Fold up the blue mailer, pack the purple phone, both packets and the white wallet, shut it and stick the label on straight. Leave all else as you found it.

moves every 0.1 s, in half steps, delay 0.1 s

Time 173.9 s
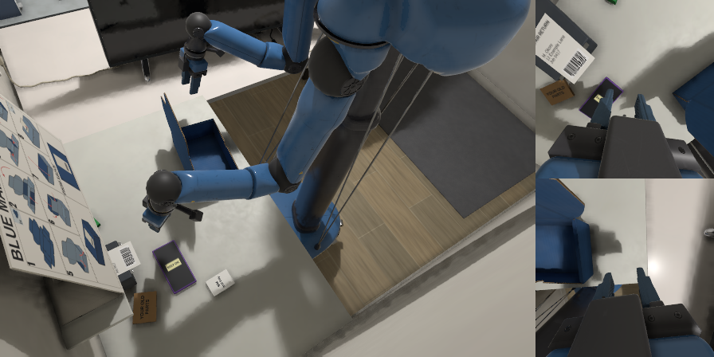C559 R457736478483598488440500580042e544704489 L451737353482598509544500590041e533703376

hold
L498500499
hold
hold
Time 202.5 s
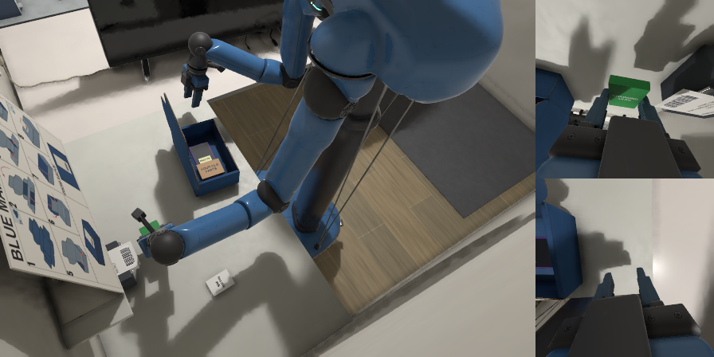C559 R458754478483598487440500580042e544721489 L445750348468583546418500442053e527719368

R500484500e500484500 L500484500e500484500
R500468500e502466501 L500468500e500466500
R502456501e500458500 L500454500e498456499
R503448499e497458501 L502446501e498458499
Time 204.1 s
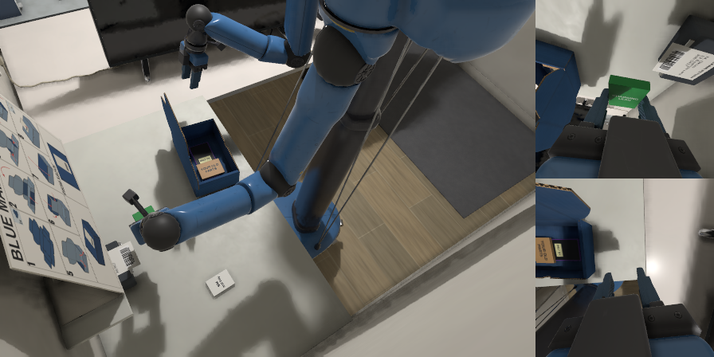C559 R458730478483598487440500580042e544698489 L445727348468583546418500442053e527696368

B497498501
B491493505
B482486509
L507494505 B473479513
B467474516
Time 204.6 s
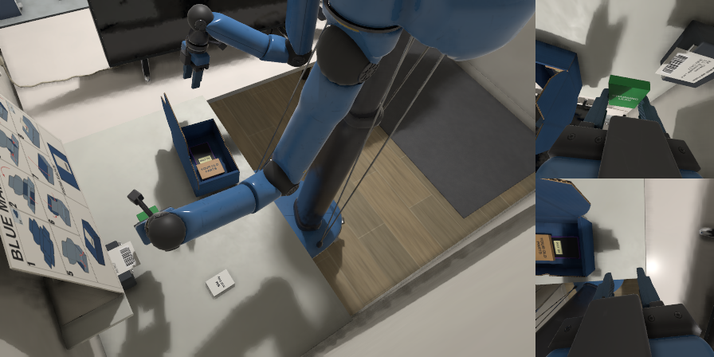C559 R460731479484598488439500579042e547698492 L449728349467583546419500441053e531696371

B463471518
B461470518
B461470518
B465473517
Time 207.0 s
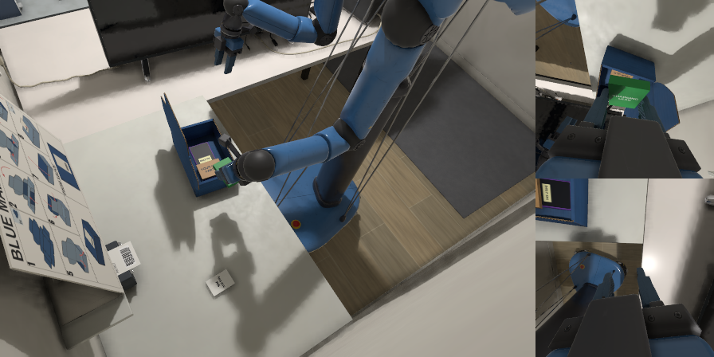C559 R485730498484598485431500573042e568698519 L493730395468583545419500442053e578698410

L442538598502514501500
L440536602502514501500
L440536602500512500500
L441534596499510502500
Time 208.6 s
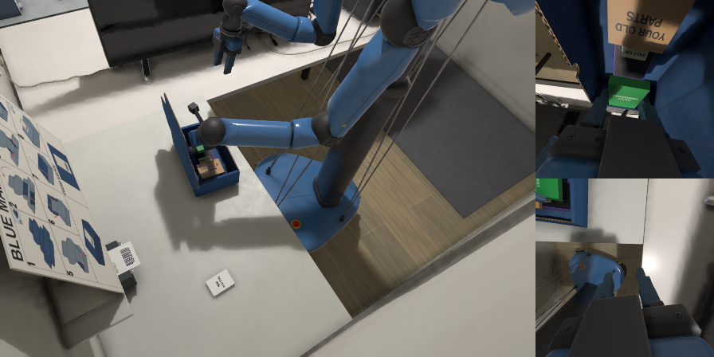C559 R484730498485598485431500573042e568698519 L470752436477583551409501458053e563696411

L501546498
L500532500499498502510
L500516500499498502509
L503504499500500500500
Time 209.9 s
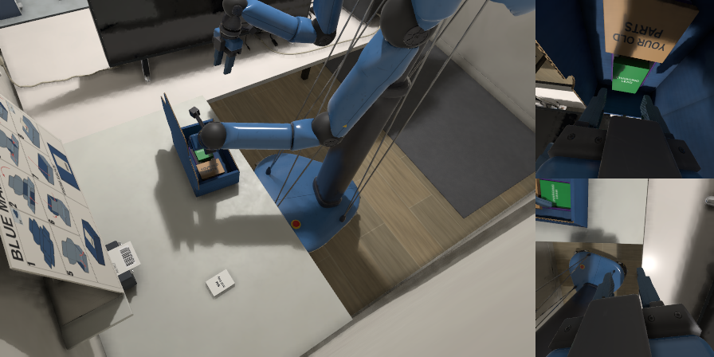C559 R484730498485598486431500573042e568698519 L470754435476583551410500457062e564697411

L544462440491522499500
L562490414486532500506
L570502402486536500500
L574502400484536499500
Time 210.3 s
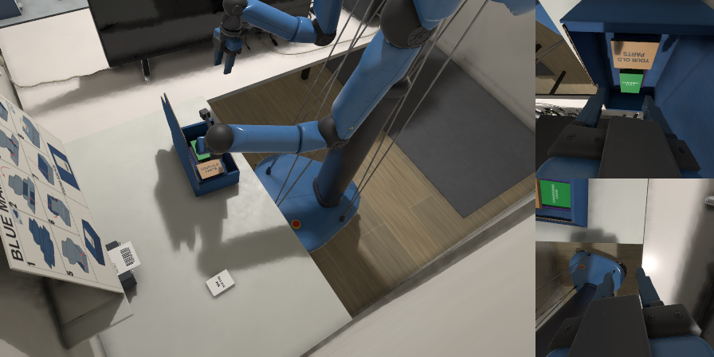C559 R484730498485598485431500573042e568698519 L481745420485587547403496475068e567697409

L574502400484536499500
L571502401484536499505
L571502401481536504500
L570502398475536507503
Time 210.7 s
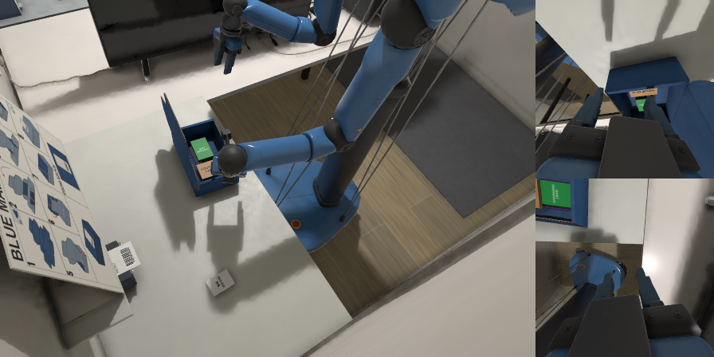C559 R484730498485598485431500573042e568698519 L496746398496592539400494502073e571698408

L569502397474536509500
L566502397474536506500
L556502398476534503500
L543504399478534500503
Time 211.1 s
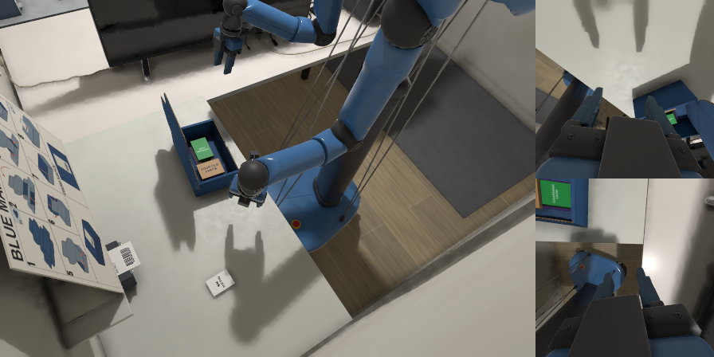C559 R484730498485598485431500573042e568698519 L510746376498597523405491530076e577698408

L520504397483536496500
L497502398487536494500
L473502399492536494500
L454504398494536498500
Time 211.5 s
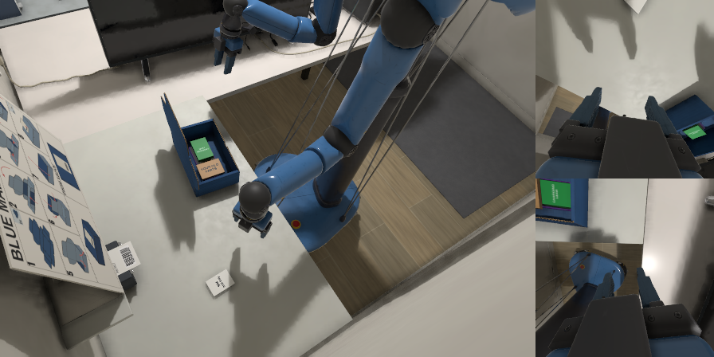C559 R484730498485598485431500573042e568698519 L514747357503599513414496551079e571697402

L442504397492536502500
L438504399488536506500
L438502404488534511500
L445502414489530509500
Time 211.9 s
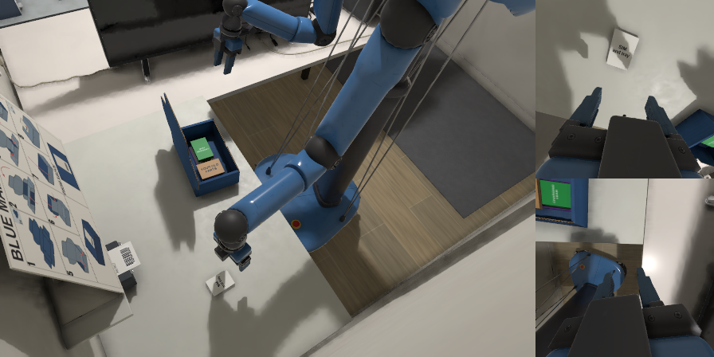C559 R484730498485598486431500573042e568698519 L500748332504600505434499575079e556691387

L465500442493520507500
L482500473495510504500
L494500491
hold
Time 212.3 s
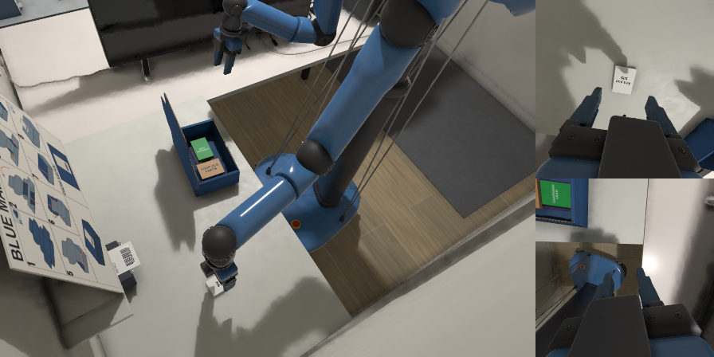C559 R484730498485598486431500573042e568698519 L493749321500600500444500583079e549685378

hold
hold
L501532498
L501564498
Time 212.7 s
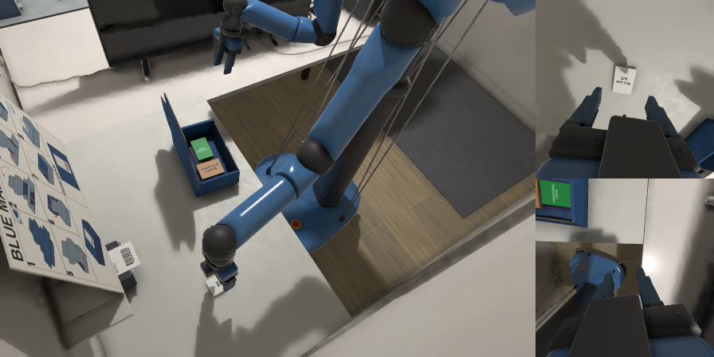C559 R484730498485598485431500573042e568698519 L493749321500600500444500583079e549685378

L501570498
L501562498
L501552498
L500540500
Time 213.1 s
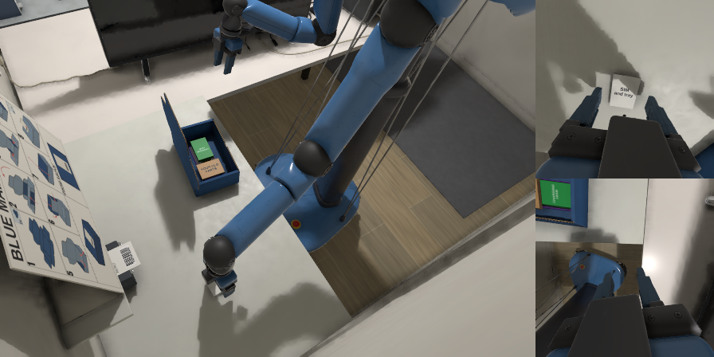C559 R484730498485598486431500573042e568698519 L494763321500600500444500583079e547683376

L500522500
hold
hold
L502498501500500500464
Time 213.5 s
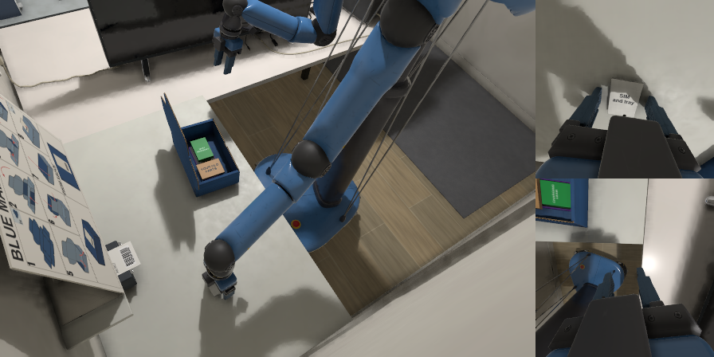C559 R484730498485598486431500573042e568698519 L494769321500600500444500583079e546682375

hold
L500500500
hold
hold
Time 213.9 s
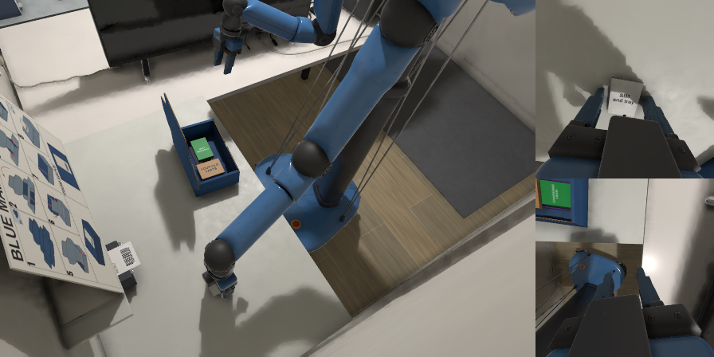C559 R484730498485598486431500573042e568698519 L494768321500600500444500583071e546682375

hold
hold
hold
L500498500500500500493
L500500500500500500504
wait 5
L500454500
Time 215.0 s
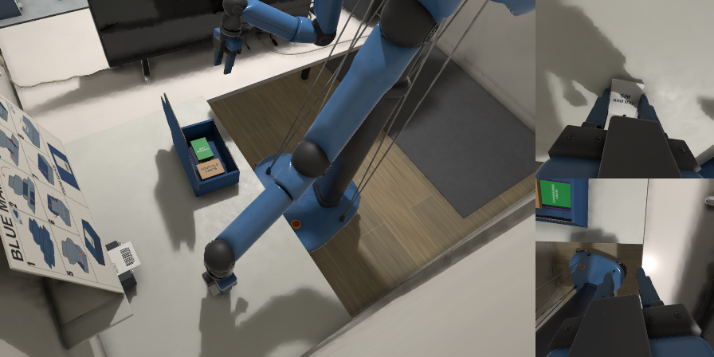C559 R484730498485598486431500573042e568698519 L494769321500600500444500583049e546682375

L501410503
L505406521
L511426544500502500500
L518454576501504498500
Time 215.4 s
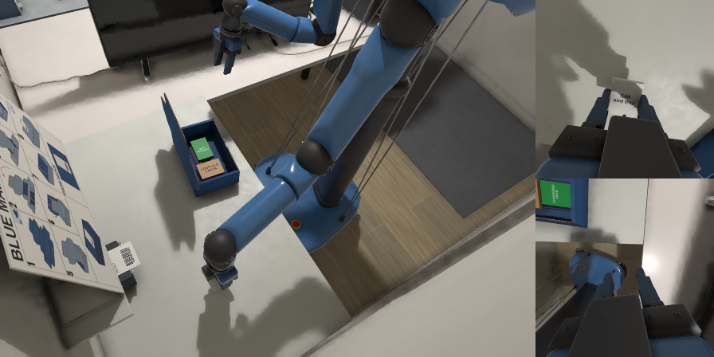C559 R484730498485598486431500573042e568698519 L494754322500600499444500583049e550686379

L523478604501504498500
L526490617502506501500
L527494623503506499500
L519496625501504498500
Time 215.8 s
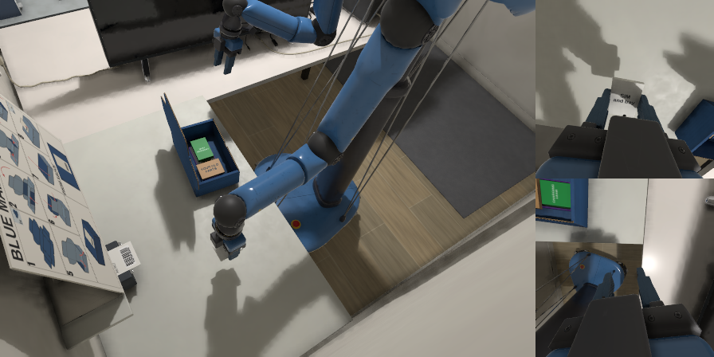C559 R484730498485598486431500573042e568698519 L499747343500600499447500585049e561694394

L507496621500506500500
L489498619502506501500
L473498617503506499500
L459500615503506499500
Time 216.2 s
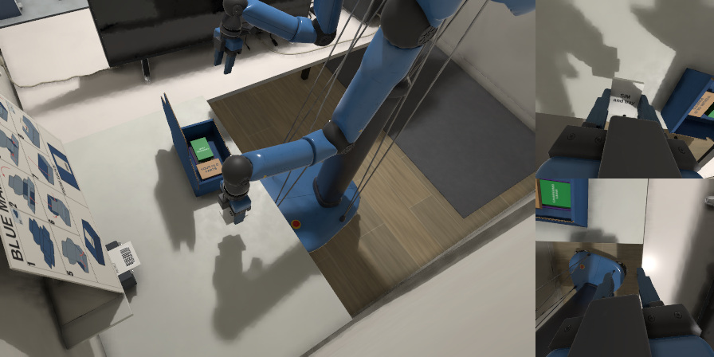C559 R484730498485598486431500573042e568698519 L500746369500600499451501587049e571698406

L451500614
L445500615502504501500
L443500614502506501500
L445500608502506501500
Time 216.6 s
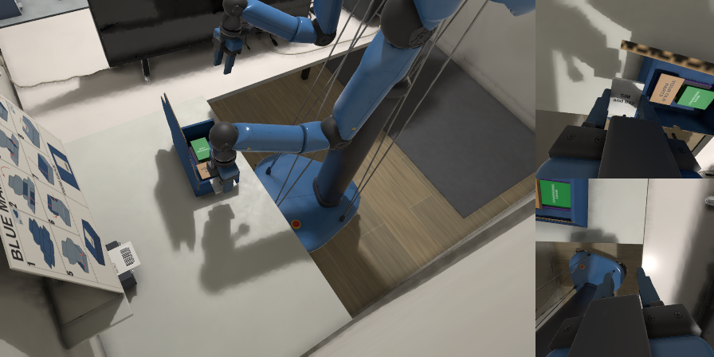C559 R484730498485598486431500573042e568698519 L490746394500600499454501589049e568697409

L450500597500506500500
L467500565
L484498530
hold
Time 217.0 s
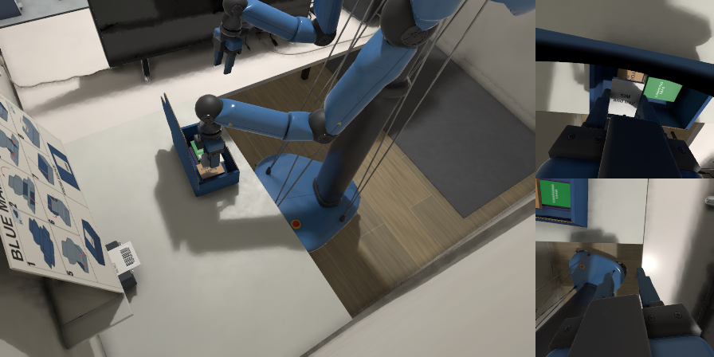C559 R484730498485598486431500573042e568698519 L480747414500600499457501590049e560696413

hold
L502500501
hold
hold
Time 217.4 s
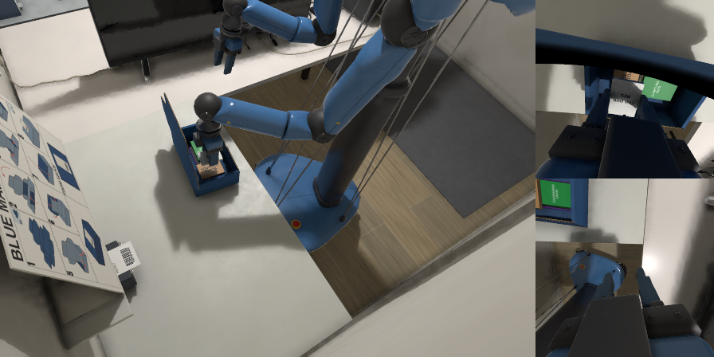C559 R484730498485598486431500573042e568698519 L480746415500600500457500590049e559695413

hold
L500530500
L501558498
L501562498
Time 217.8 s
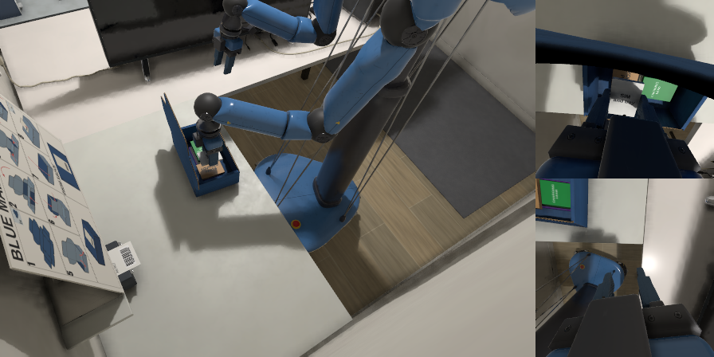C559 R484730498485598485431500573042e568698519 L479747415500600499457500590049e559695413

L500552500502500501500
L500540500
L500526500500500500510
L500512500500500500509
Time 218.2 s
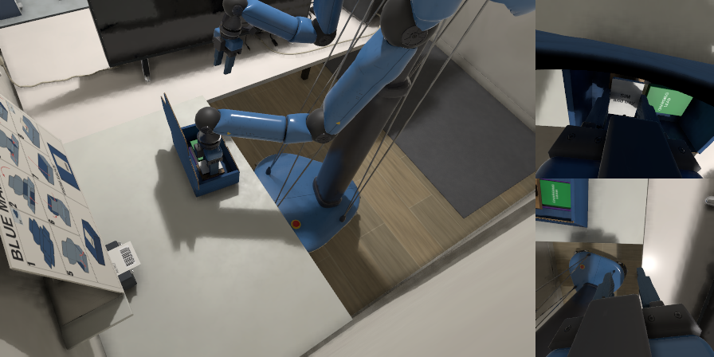C559 R484730498485598486431500573042e568698519 L480761415500600500457500590049e559696413

hold
L500500500
hold
hold
hold
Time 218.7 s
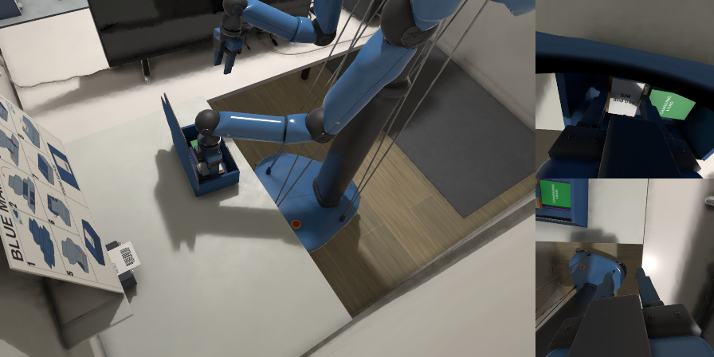C559 R484730498485598486431500573042e568698519 L479763415500600500457500590058e559695413

hold
hold
L502498501
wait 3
R479490471497474501497 L500454500
R456478441492450502500 L501410498500502500497
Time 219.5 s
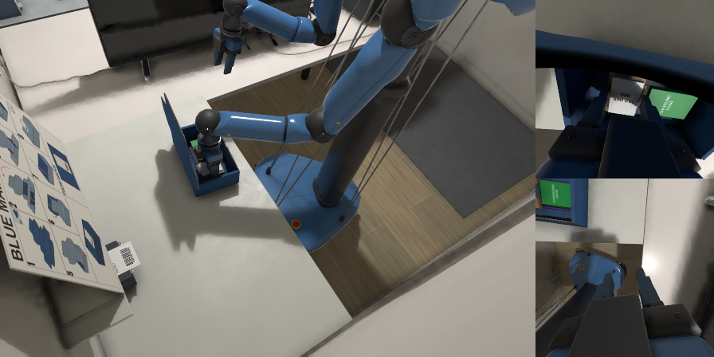C559 R484730498485598486431500573042e568698519 L480763415500600500457500590058e559695413

R447474429491442503500 L509406484501518506500
R448474428491440506497 L517420468502536508500
R449474429490440510500 L528432456502550511500
R450474432491440513500 L535440449503560514500
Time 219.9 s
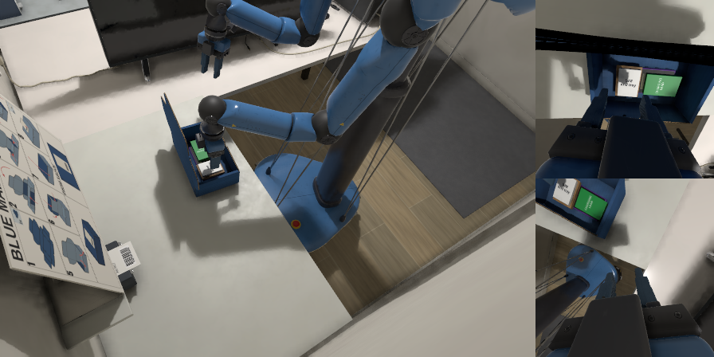C559 R473725484491596474408501538036e551698516 L482744412496600501470498595058e563696412

R452474433491440513500 L539442444503564517489
R452472433491442513497 L539442444502566518484
R449474433494442513500 L535444446500566522500
R446478434495446511500 L532444447497566525495
